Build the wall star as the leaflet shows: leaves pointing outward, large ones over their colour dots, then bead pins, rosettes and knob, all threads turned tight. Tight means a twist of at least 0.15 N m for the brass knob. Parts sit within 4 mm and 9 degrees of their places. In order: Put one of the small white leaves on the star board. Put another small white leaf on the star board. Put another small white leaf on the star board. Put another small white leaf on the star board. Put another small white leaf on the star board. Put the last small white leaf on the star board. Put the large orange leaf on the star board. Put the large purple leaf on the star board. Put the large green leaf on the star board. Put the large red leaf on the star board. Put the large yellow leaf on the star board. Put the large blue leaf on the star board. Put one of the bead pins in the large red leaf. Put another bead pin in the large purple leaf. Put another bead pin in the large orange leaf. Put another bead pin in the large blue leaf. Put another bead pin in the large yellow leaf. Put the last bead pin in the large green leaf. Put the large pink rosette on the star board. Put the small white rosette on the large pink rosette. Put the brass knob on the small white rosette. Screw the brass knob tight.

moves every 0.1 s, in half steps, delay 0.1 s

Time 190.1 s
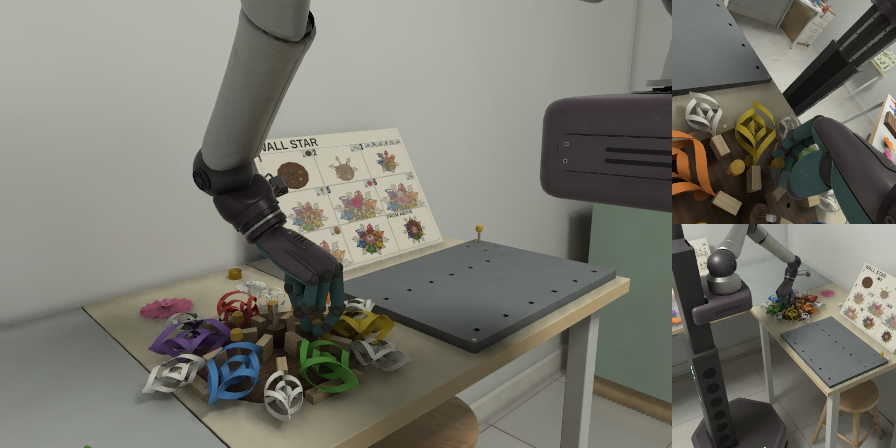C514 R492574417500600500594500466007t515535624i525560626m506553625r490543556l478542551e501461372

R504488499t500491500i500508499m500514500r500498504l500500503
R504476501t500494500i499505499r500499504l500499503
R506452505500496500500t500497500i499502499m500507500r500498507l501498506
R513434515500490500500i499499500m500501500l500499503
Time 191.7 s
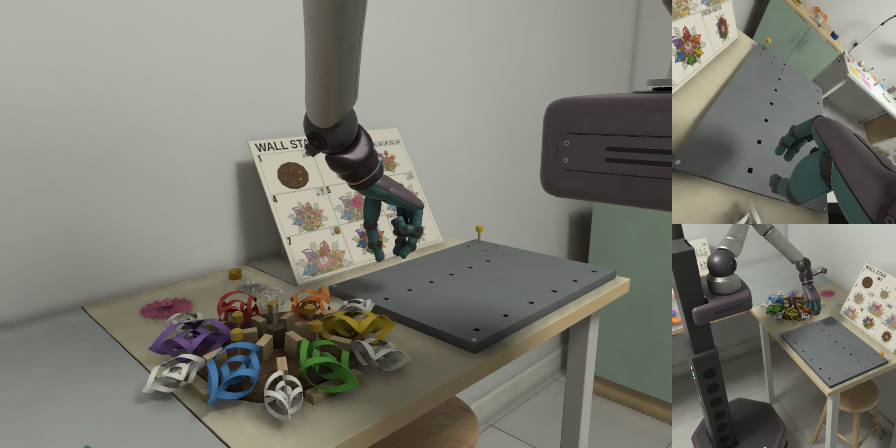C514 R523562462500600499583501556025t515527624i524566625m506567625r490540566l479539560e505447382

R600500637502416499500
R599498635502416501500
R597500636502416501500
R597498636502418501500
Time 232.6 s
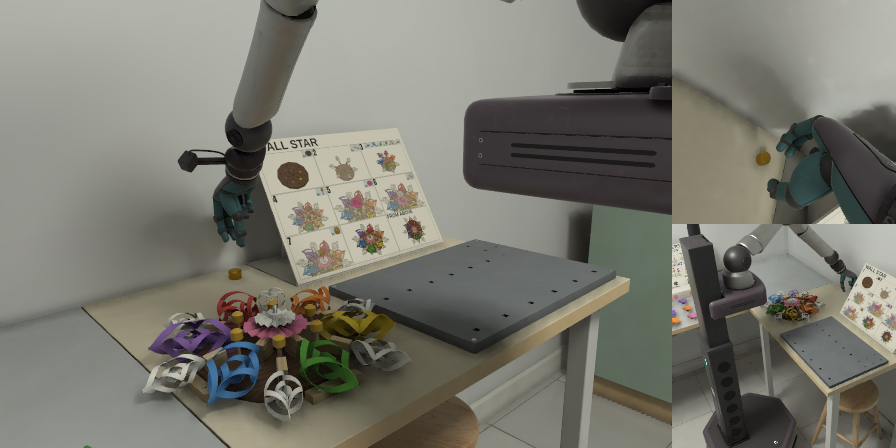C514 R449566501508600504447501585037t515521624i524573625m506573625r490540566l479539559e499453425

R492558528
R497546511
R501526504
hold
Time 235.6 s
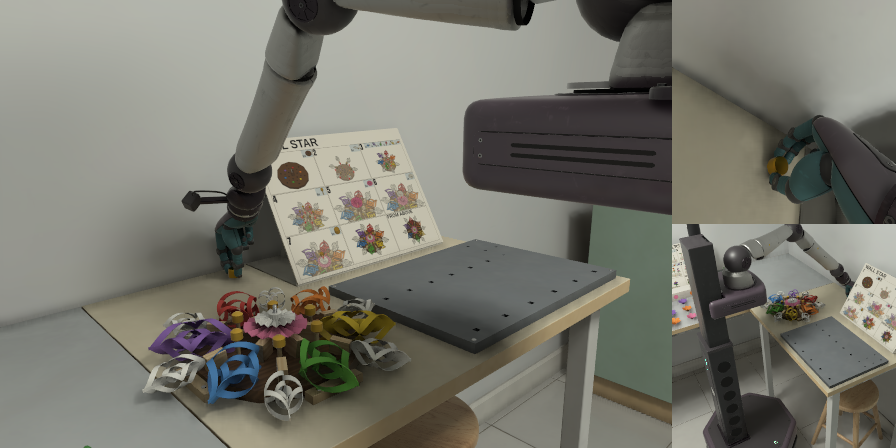C514 R448581505506600504448500585018t516529624i524562626m506562626r490540561l479540555e498467429

R506390492500488500500t500514496i499493498r500500497l500500498
R511388482498474501500m500491496l500500498
R520414463498448499500r500501497l500501498
R525444444498422499500t501517495i499492498m500490496l500501498
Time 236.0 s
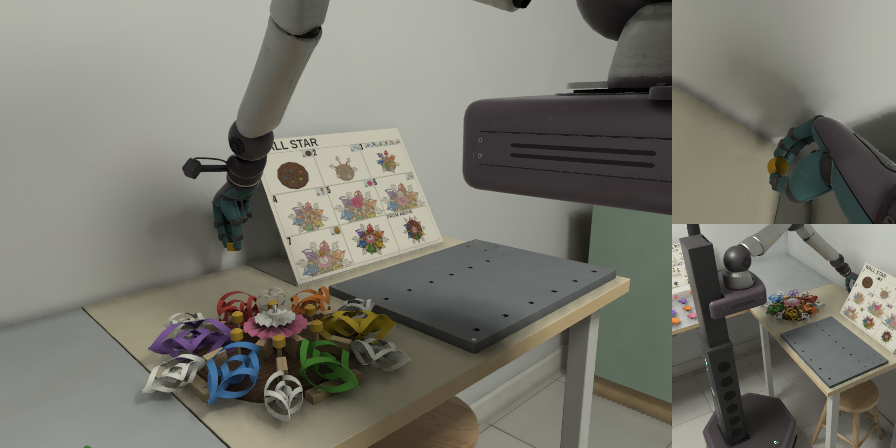C514 R448567503506600504442500581018t516529624i524562625m506561625r490540559l479540553e501455429

R527472431498402501500t501518494i499492497
R526482425499392502500r499501499l500501499
R525486422499386504500m499489495
R524484420499380504500e707580647
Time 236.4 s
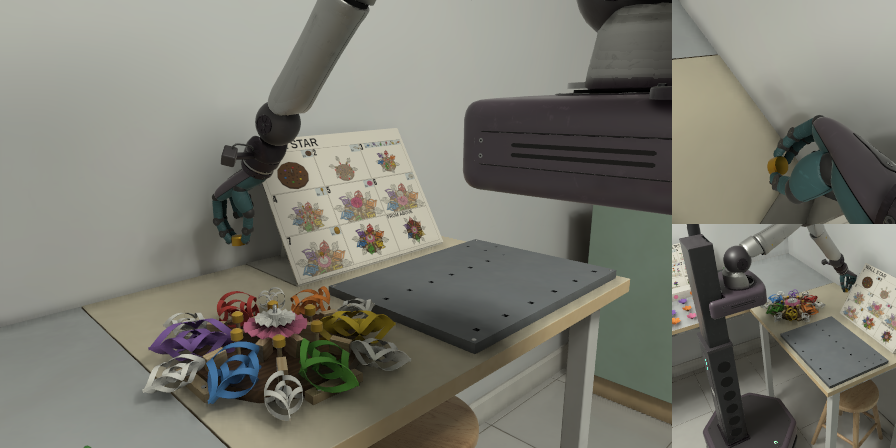C514 R453563491505600505407503537017t516529624i524562625m506561626r490541557l478541551e529444454

R528484421500374506500r500502499e693616622
R531484422500370506500e656632589
R534486419498368507500e618632559
R536490418497368505500e564616533
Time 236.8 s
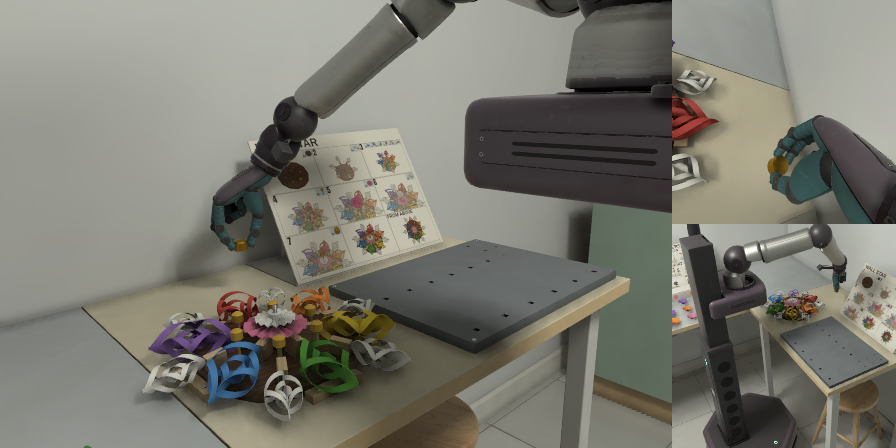C514 R457562480501600507402502480017t516530624i524562625m506561625r490543556l478542551e550455468

R535494416497368503500e523596514
R537498414496368501500e486578502
R536500412496368501500
R536500410498368501500
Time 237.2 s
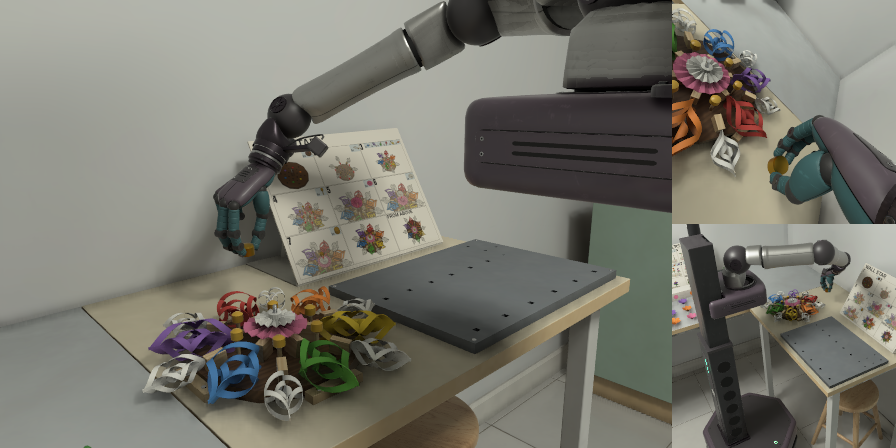C514 R462561467495600506438501422017t516530624i524562625m506561625r490543556l478542551e557470472

R536500410498368499500
R536500410498370499500
R536500410497370497500e412510470
R536500410498370499500e411504466
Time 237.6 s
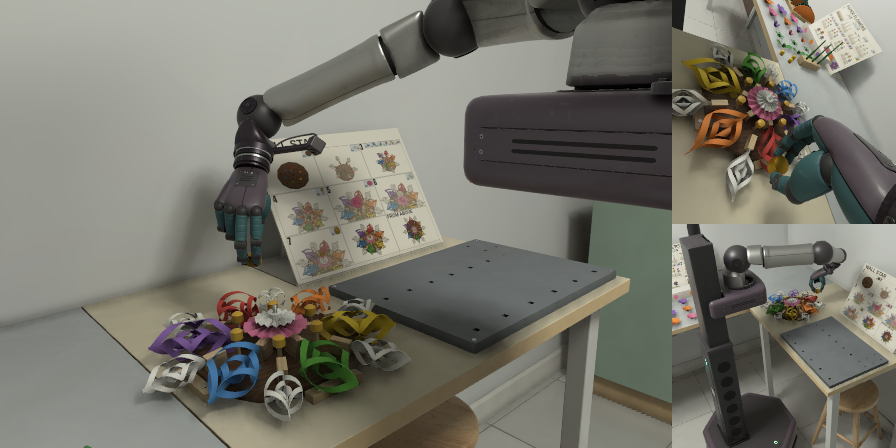C514 R466561454492600501502501400017t516530624i524562625m506561625r490543556l478542551e548475469

R536500410499368498500e414500463
R534500411499368498500
R536500410501368498500
R536500410501368496500
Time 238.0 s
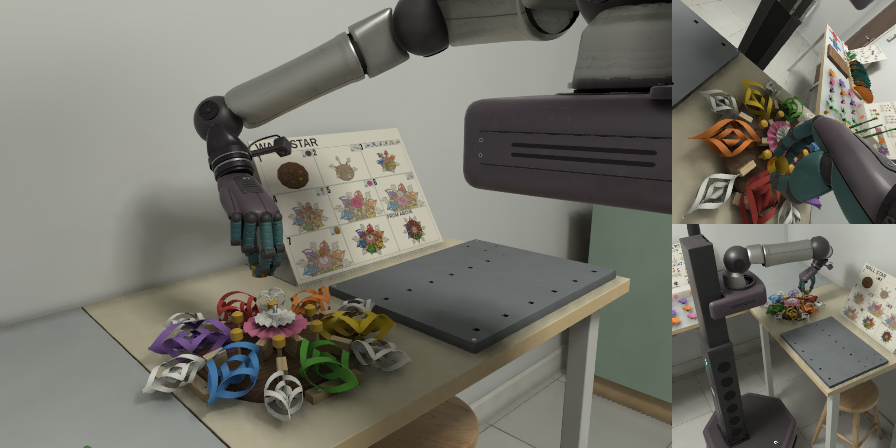C514 R471561440493600496566501425017t516530624i524562625m506561625r490543556l478542551e536474465

R534504412501372498500e426484453
R532510417499380498500t500517495i498491497
R526514434499400498500
R519510453499428498500
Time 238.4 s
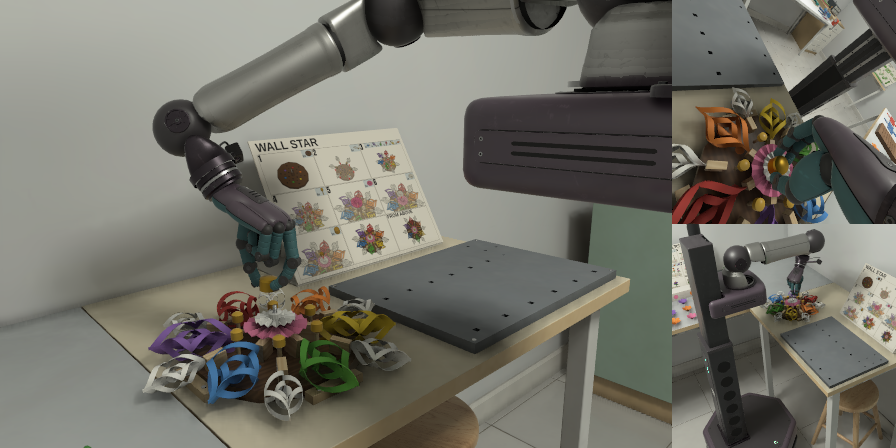C514 R476562427498600493598501482017t515530624i524562625m506561625r490543556l478542551e524471458

R512504471499456498500
hold
hold
hold
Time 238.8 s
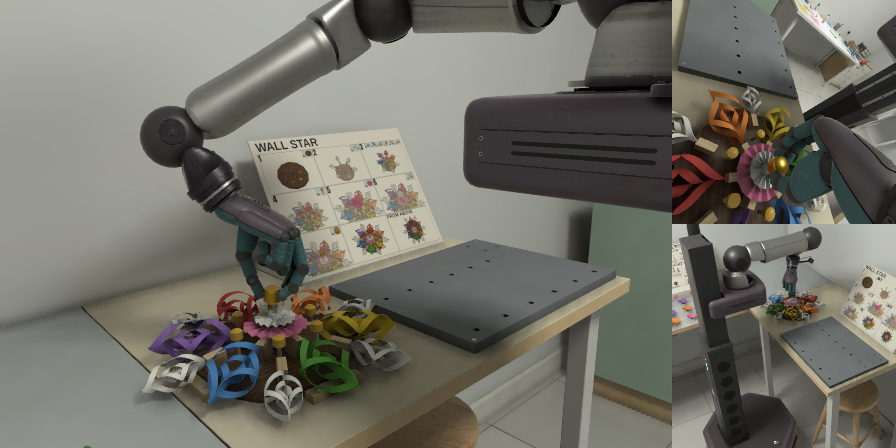C514 R478563422501600493600500508017t515530624i524562625m506561625r490543556l478542551e519470454

hold
R504498499
hold
R504500499
R504504501
R504510501
R502514501
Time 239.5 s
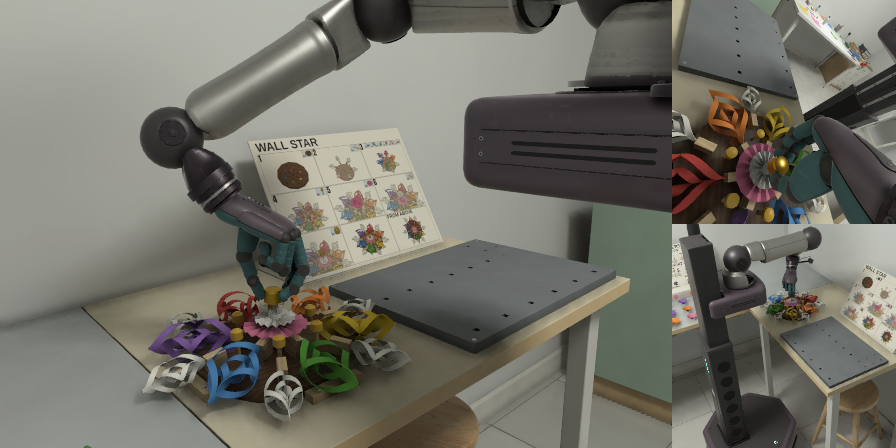C514 R478564422501600493600500508017t515530624i524562625m506561625r490543556l478542551e519470454

R502516499
R502516499
R502514499
hold
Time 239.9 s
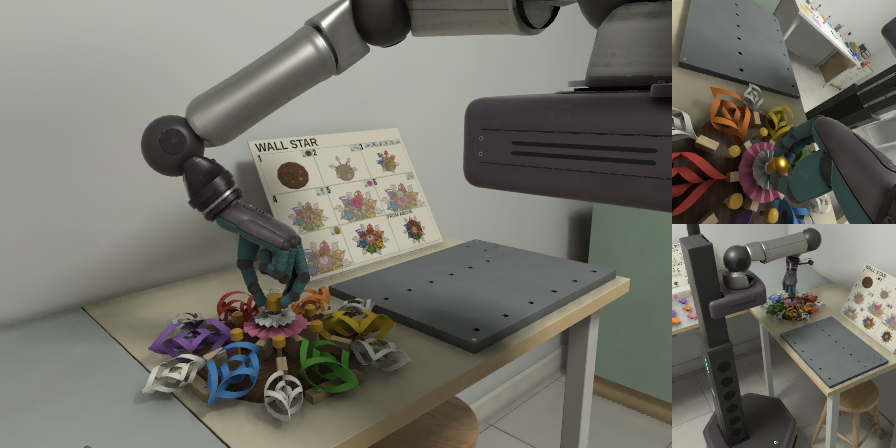C514 R478566422501600493600500508017t515530624i524562625m506561625r490543556l478542551e519471453

R502504499
hold
hold
R502500499501518502500t501518494i498491497m500489495
R502500499501538502500e520516517
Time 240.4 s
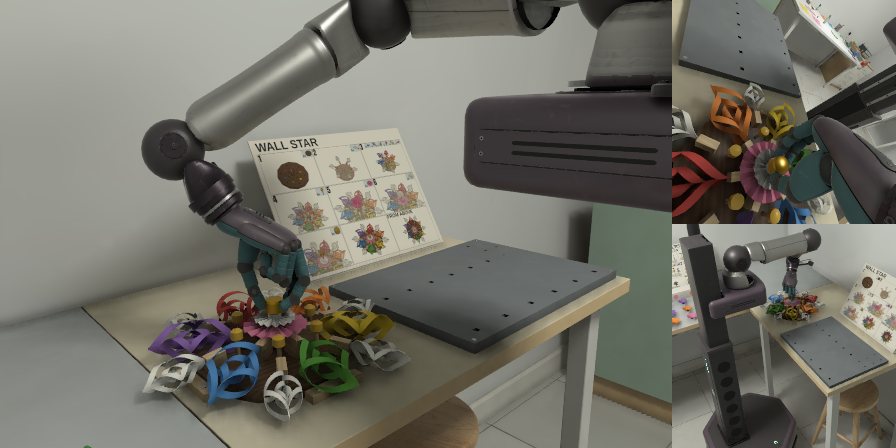C514 R478567422501600493600500508017t515529624i524562625m506561625r490543556l478542551e518472453

R504500499501572502500
R504500499500602500500
R504500499500626500500
R502500499500638500500e590518557
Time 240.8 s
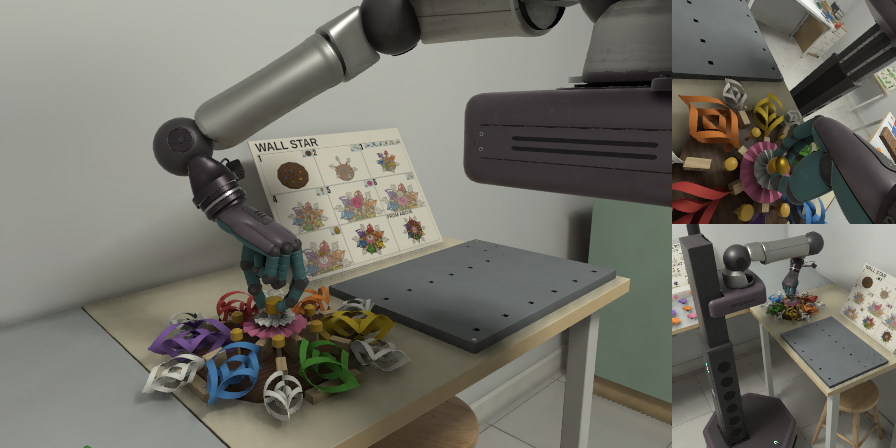C514 R478567422497600494593500462016t514529624i524561625m506560625r490543556l478542551e525474459

R502500499500644500500
R502500501498646501500
R502500501498648501500e627496554
R502500501498648501500
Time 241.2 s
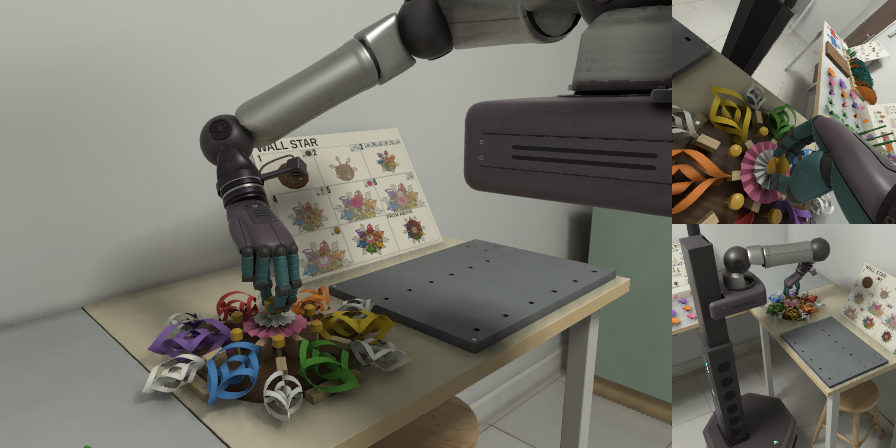C514 R478567422494600497549501413016t514529624i524561625m506560625r490543556l478542551e537475465

R502500499501648502500
R502500499501646502500t503519494i498491497
R504500499501644502500
R504500499499642502500
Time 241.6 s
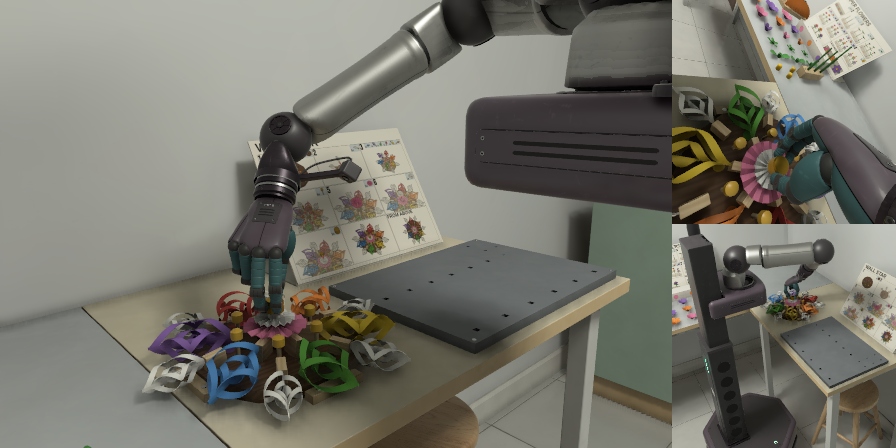C514 R478567422494600503474501403016t515529624i524561625m506560625r490543556l478542551e554471471

R505502496498640501500
R505502494498638501500
R503500497499638502500e310332348
R502498501501642502500
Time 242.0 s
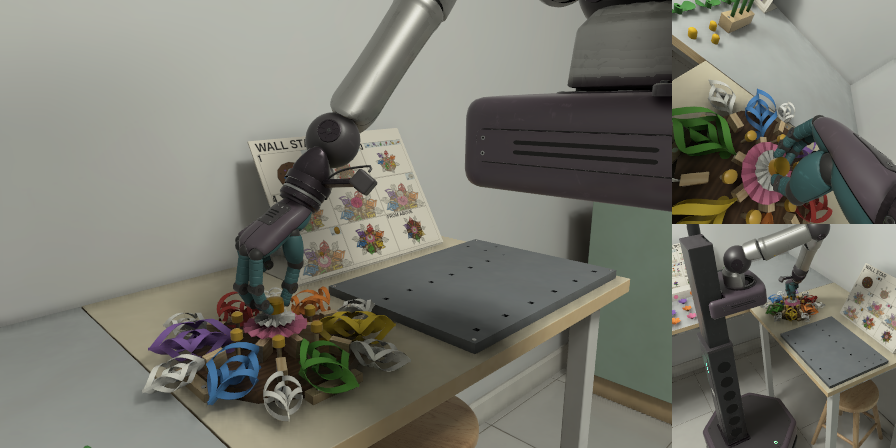C514 R478568421498600505411501454016t511528624i523559624m505560624r490543556l478542551e541441459

R502498506504646501500t508520494i498495498
R504498507506646500500e354460346
R504498507508646498500e378482359
R506498505506646498500e403496377
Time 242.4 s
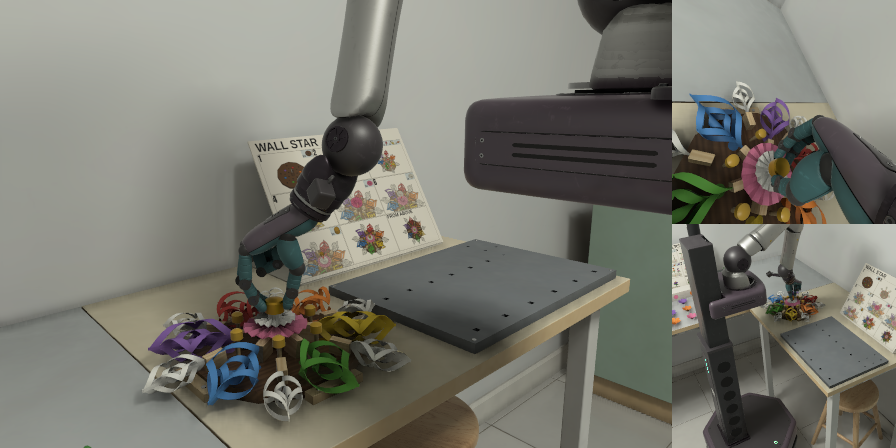C514 R477568422501600504402500520017t513528624i523560624m505559624r490543556l478542551e522432441

R505498503505648496500
R504498501503648497500e436512413
R506498498501648498500
R505498496501646498500
